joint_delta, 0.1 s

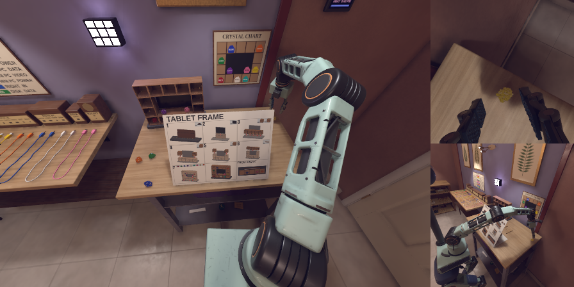R joints 27 55 32 55 -40 62 44, 731 -206 95, 25 -22 -94, -64 -77 1, 51. Torso joints 302. Base. Camera -1 137 587, 67 2 -74, 3 -100 0

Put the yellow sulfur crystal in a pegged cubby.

R558496554532513466322500
